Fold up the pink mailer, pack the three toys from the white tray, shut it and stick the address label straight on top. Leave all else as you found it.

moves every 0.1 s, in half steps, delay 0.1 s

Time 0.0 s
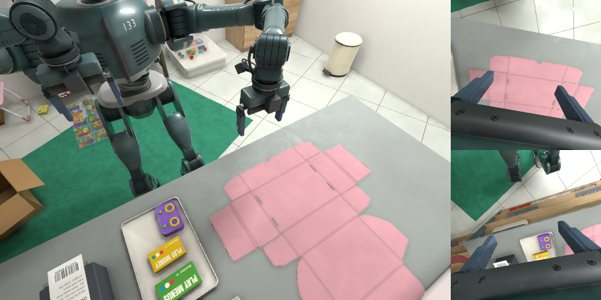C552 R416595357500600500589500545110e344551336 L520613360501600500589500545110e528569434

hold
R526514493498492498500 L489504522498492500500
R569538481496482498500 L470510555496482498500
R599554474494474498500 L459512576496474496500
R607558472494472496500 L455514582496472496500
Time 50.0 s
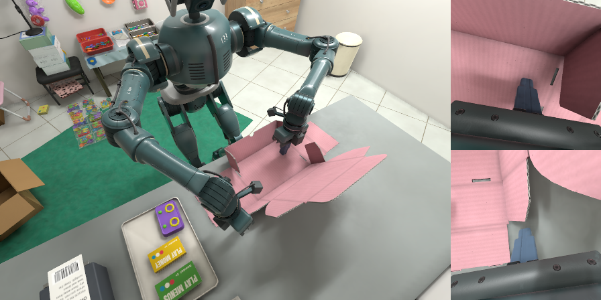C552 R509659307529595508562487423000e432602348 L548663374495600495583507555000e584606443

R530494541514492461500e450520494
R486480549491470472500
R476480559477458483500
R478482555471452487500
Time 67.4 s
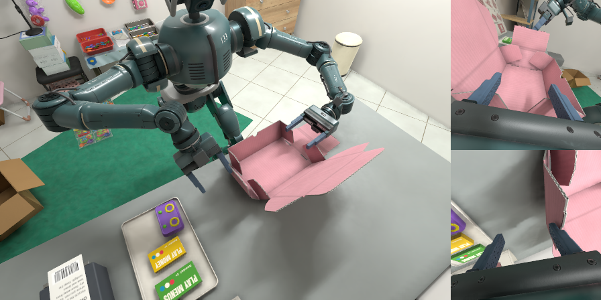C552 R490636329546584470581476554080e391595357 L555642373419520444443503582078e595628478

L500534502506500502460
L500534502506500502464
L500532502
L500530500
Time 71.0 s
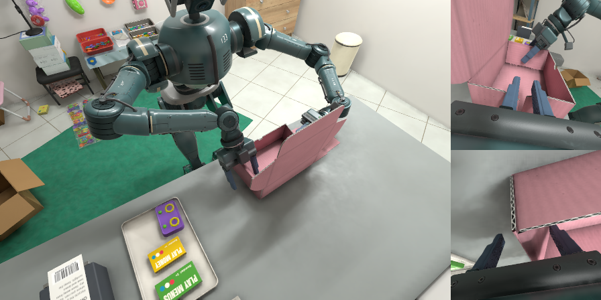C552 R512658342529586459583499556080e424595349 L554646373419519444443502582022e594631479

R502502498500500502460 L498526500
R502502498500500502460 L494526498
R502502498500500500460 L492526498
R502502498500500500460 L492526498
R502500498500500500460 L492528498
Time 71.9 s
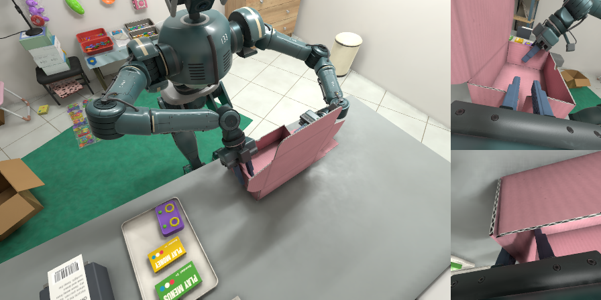C552 R513658343529587459582499557026e425595349 L552646372419519444443501582022e594631477

R498502494 L488526496e498500492
L488526496e498500492
L490526496e498502492
L492526496
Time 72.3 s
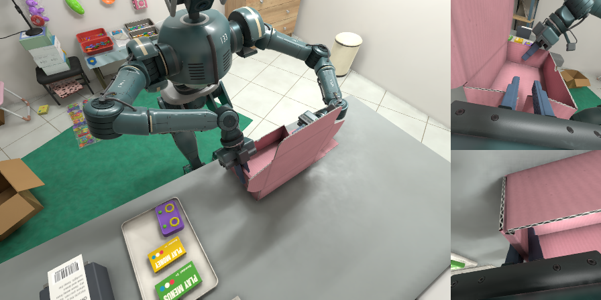C552 R512657342528587459583500556009e424594349 L551646371419520444443501582024e594631476

hold
hold
hold
hold
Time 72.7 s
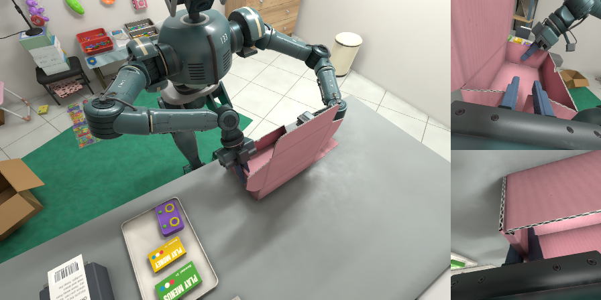C552 R512657342528587459583500556009e425594349 L550646371419519445444500583024e594631475

R506512500500500500509 L502506500502500498497
R506520500 L502486500
R504526502 L500468498
R502528502 L504456504498504494497
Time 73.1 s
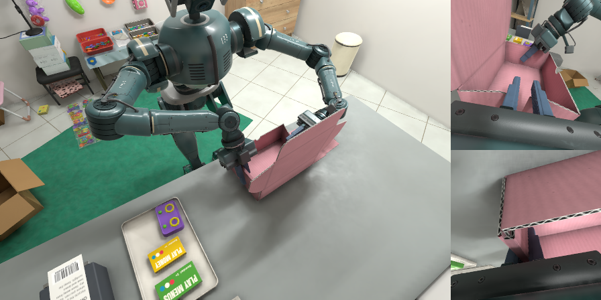C552 R513658341528586458583500556010e425595349 L550645371419520445444500583021e594630475

R500528500 L532474539495522474500
R500530500 L563494575490544452497
R500532500 L575508585488554441500
R500536500 L569514577488558439497e504454492
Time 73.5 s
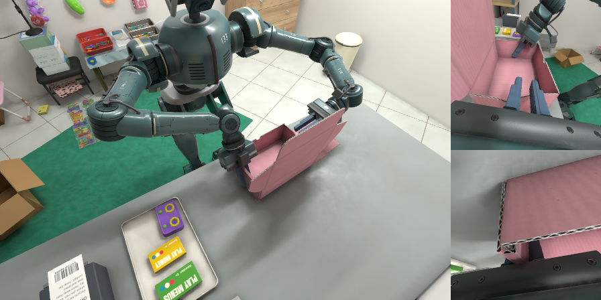C552 R513661342528587459583500556010e426596349 L558640381416537460463515592015e596623477

R500540498 L561522565486558437500e503456486
R500544498 L556526552486558437497e501462482
L556526542488558437500e501464478
Re500520498 L561522534490558438497
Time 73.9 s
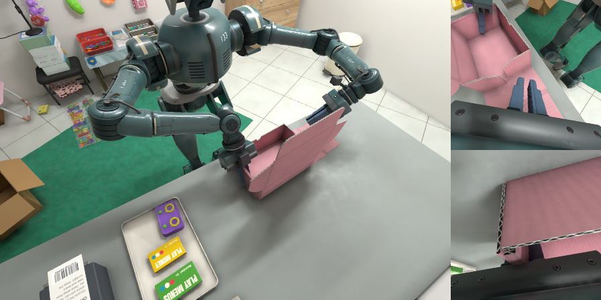C552 R513661342527587460583500556010e426596349 L571644394430571487513531594009e597614474

R500532496 L567518531488558437500
R502524496 L573512525488558437497
R502522496 L577508521488556437500
L576508513488554439500
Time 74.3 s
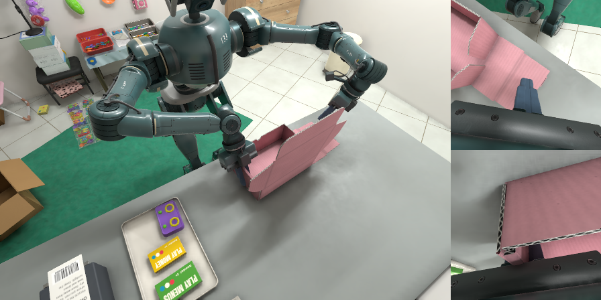C552 R513661342527588460583500556010e426596349 L585647400467594502562521576000e597607473

L564536509490546450500
L546564504493534466500
L524554501497518482500
hold
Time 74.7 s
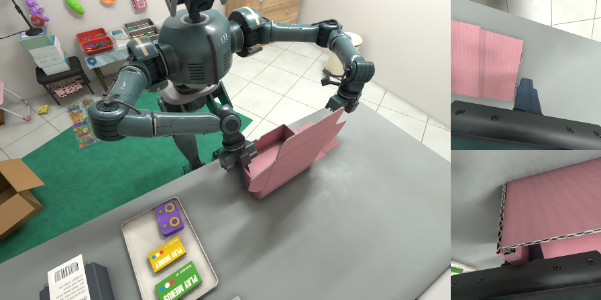C552 R513661342527588460583500556010e426596349 L597655402499600500585501553000e597607476

hold
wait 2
L502502498
R502522496496498496490 L502514498
L500534498
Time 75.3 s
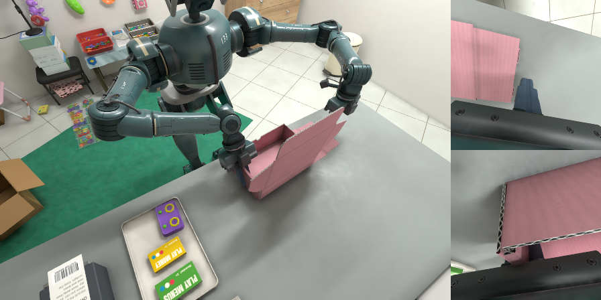C552 R513661342527588460583500556010e426596349 L598656402500600500585500552000e597607477

L498546498
R500522496494500498500 L496542496
L494528494
L490512492
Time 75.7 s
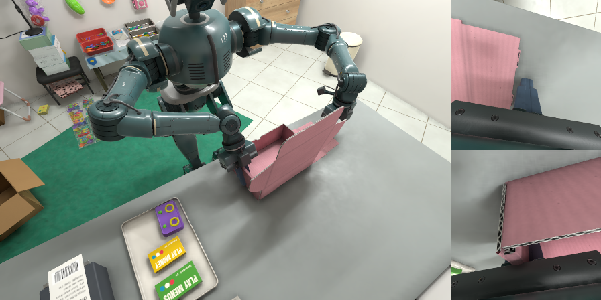C552 R513661342527588461583500556009e426596349 L597664402500600500585500552000e597610477

L484510487
L481510485
L484510489
hold
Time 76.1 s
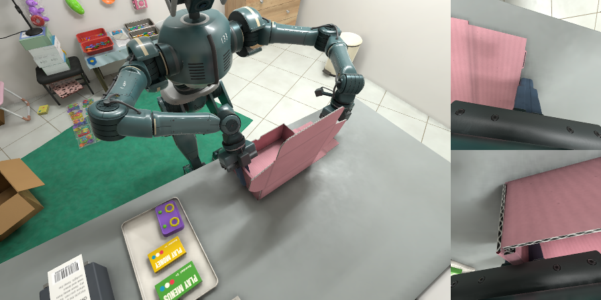C552 R513661342527588461583500556009e426596349 L595664400501600500585500552000e597610475

L492506494
L492500494
L492494494498502504500
L492488494
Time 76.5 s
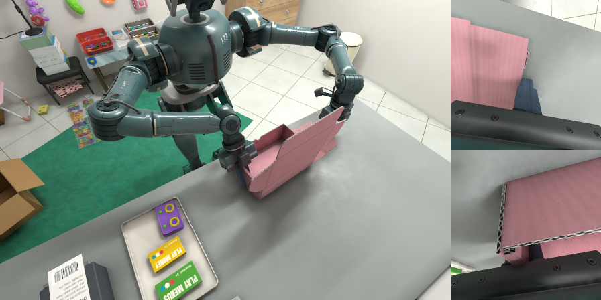C552 R513661342527588461583500556009e426596349 L595663400501600500585499553000e597610475

L490486494492500504500
L490490492482498499500
L492494492472498497500
L492494494470498495500
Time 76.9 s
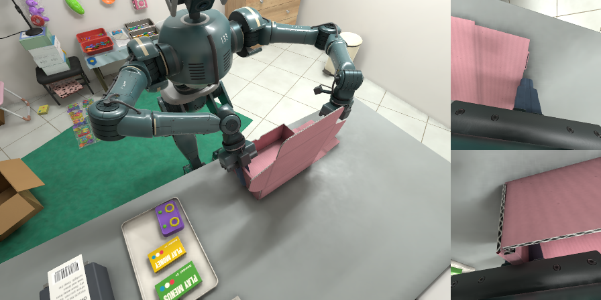C552 R513661342527588460583500556009e426596349 L594661400502600492584503554000e597610478

L492494494468498495500
L492494494468498495500
L490494494472496503500
L488492494475494515500
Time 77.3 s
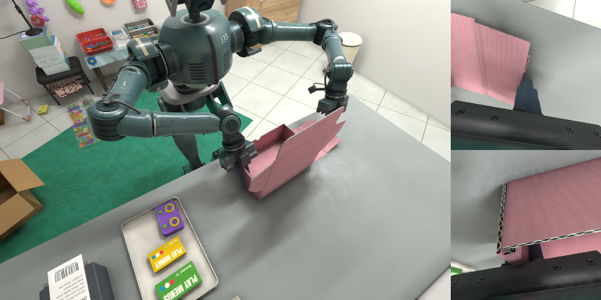C552 R513661342527588461583500556009e426596349 L594660400507595470583511554000e598611489

L488492492477492523500
L488492492477492527500
L488492492477490527500
L488490492477490527500
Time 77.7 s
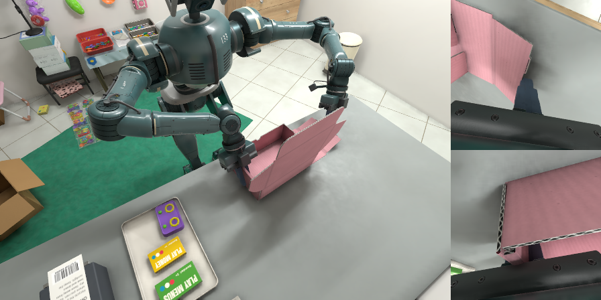C552 R513661342527588460583500556009e426596349 L593658399495589455576532556000e597612497

L488492494481492521500
hold
hold
hold
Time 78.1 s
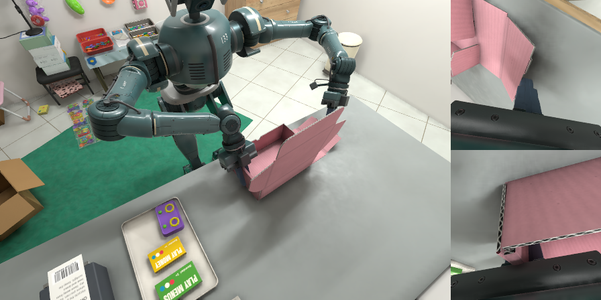C552 R513661342527588460583500556009e426596349 L593657399488583446569546556000e596613503

L485480481494500506500
L475460467488498510500
L466452461488498506500
L465456467492498500500
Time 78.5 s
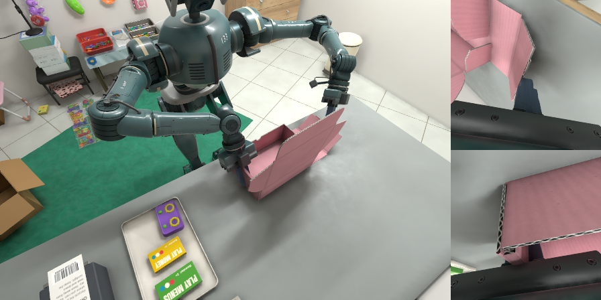C552 R512661342527588460583500556009e426596349 L590651395486580441567551554000e597613502

L463456471496500494500
L463456471498500492500e505484468
L461460470500500490500e506480460
L459464470505500486500
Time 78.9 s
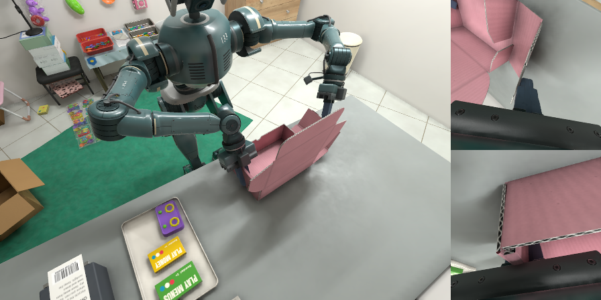C552 R512661342526588460583500556009e426596349 L582642390490579439569549553000e598611497

L459468470507500484500
L457468468507500482500
L457476468507500478500
L455480466509502476500
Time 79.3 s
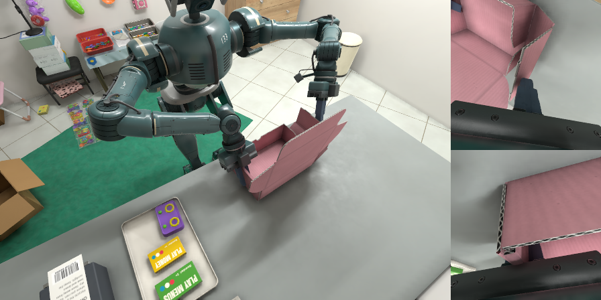C552 R512661342527588460583500556009e426596349 L574635384500582442574538555000e598607486

L455484466511504476500
L459486468511504478500
L475494479509502486500
hold
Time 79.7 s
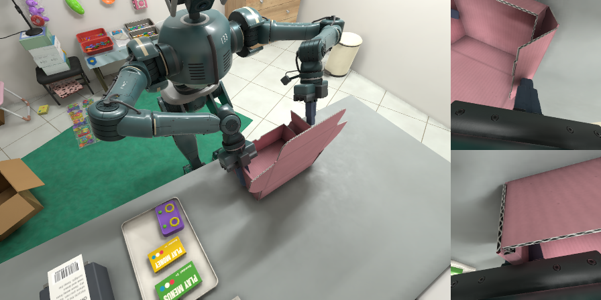C552 R512661342527588460583500556009e426596349 L565631378513584448580522555000e596601470

hold
hold
hold
L504504500500500498540
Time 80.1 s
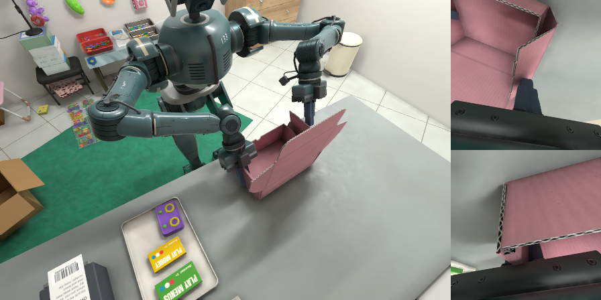C552 R512661342527588460583500556009e426596349 L564631378514585449580521556000e595601468

L508504502502500496540
L510506504504500496540
L510506502504500496540
L510506502502500496540
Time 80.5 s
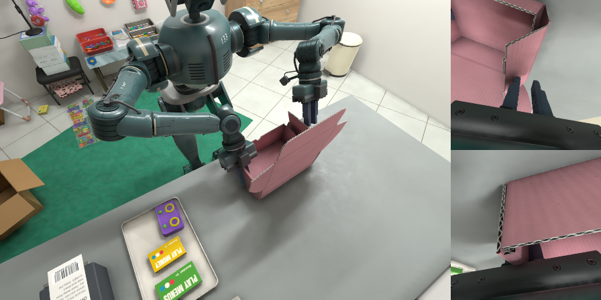C552 R512661342527588460583500556009e426596349 L566631379516585450581518556025e595600468

L510506502502500496540
L510506504504500496540
L506506502504500496532
L492510492506500492500
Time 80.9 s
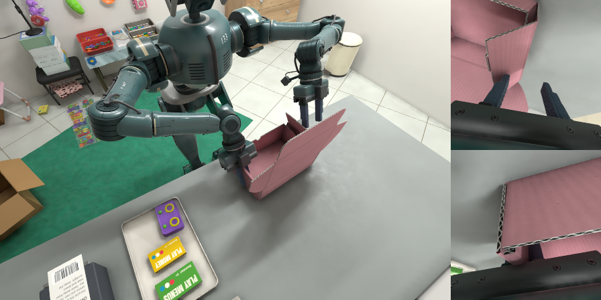C552 R512661342527588460583500556009e426596349 L567632380518586451581515556061e595600469

L477514481508500488500
L469522477511500486500
L473530479508500488500
L477534481506502490500
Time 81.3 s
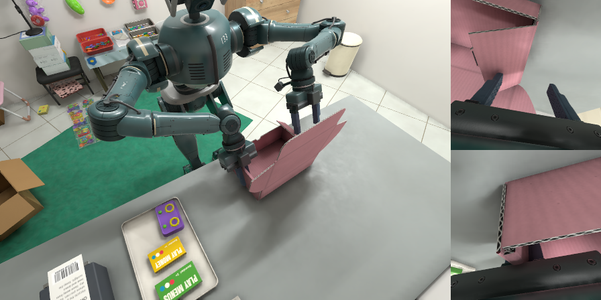C552 R513661342527588461583500556009e426596349 L563635377525586456582505557080e593599462

L481540485506502494500
L484544487
L488544492
L496528496500500500500
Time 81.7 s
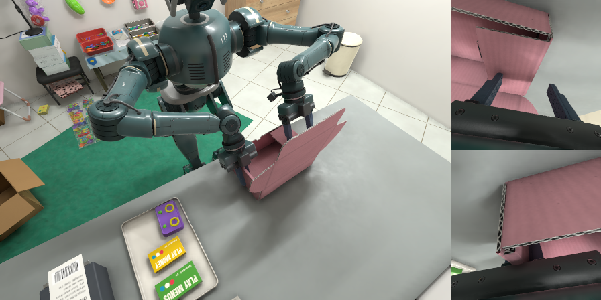C552 R513661342527588461583500556009e426596349 L559643374528587459582500557080e590601455

L500514498
hold
hold
L504518500
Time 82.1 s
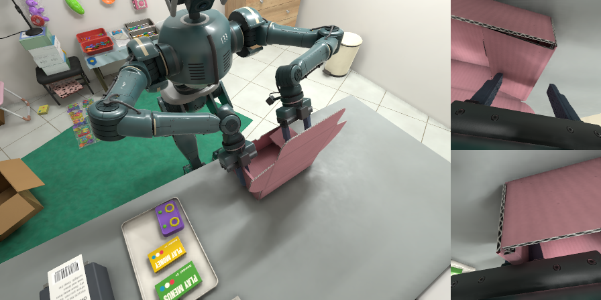C552 R513661342527588461583500556009e426596349 L559645374528586459582500557080e590602454

L506532502
L510540504e506510510
L512540504
L512540506
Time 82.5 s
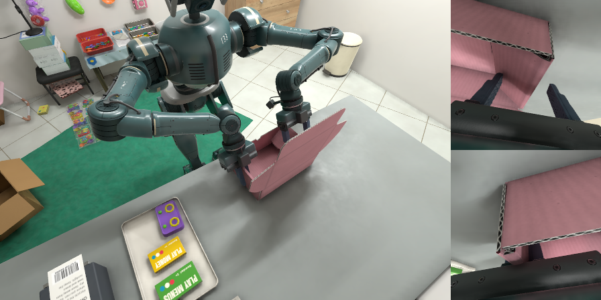C552 R513661342527588461583500556009e426596349 L560651375528586458582500557080e591604455

L512538506
L508526504
hold
hold
